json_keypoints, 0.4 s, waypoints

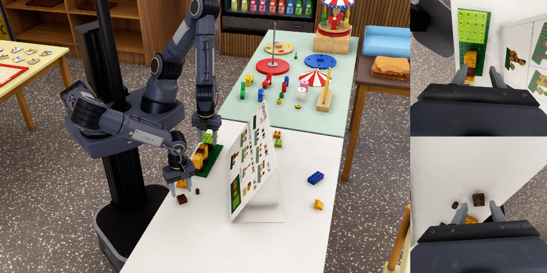R 477 -37 54, 0 -1 -100, -22 -98 0, 52. L 362 180 122, 0 0 -100, 84 54 0, 52. Base. Camera 1469 -619 1118, -66 47 -58, 61 79 -5
{"right": {"points": [476.3, -36.7, 173.9, 484.4, -2.4, 53.8, 468.6, -72.2, 54.1]}, "left": {"points": [362.5, 180.4, 242.0, 392.4, 199.5, 121.9, 332.0, 160.9, 122.1]}, "base": [0.0, 0.0, 0.000]}

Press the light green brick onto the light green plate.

{"right": {"points": [476.7, -36.3, 173.7, 484.7, -2.1, 53.5, 468.9, -71.9, 53.9]}, "left": {"points": [336.5, 321.5, 218.1, 366.1, 341.1, 98.0, 306.3, 301.7, 98.2]}}
